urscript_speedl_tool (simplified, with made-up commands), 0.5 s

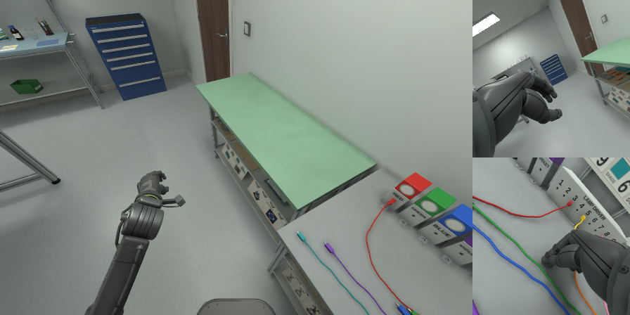R 591 647 -141, -2 100 3, 81 0 58, 0, tips 13 42 104, 21 39 105, 5 39 105, -9 35 48, -18 35 43. L -235 496 333, 3 85 52, 48 45 -76, 21, tips 13 -22 105, 20 -57 105, 6 -56 105, -8 -34 55, -18 -33 50. Base. Head 0 48. Camera 1513, 0 74 67, 100 0 0

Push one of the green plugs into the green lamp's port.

right: speedl(in_tool([0.072, 0.009, -0.069, 0.00, 0.00, 0.00]), a=5)
right: rq_move(187)
right: set_thumb([-0.003, -0.049, 0.009])
right: set_index([0.003, 0.035, 0.004])
right: set_middle([0.000, 0.034, 0.005])
right: set_ring([0.000, -0.001, 0.006])
right: set_little([-0.001, -0.003, 0.007])
left: speedl(in_tool([0.000, 0.000, 0.000, 0.00, 0.00, 0.00]), a=5)
left: rq_move(188)
left: set_thumb([0.000, 0.000, 0.000])
left: set_index([0.000, 0.000, 0.000])
left: set_middle([0.000, 0.000, 0.000])
left: set_ring([0.000, 0.000, 0.000])
left: set_little([0.000, 0.000, 0.000])
set_base([0.000, 0.000, 0.000])
set_head([0.00, 0.00])
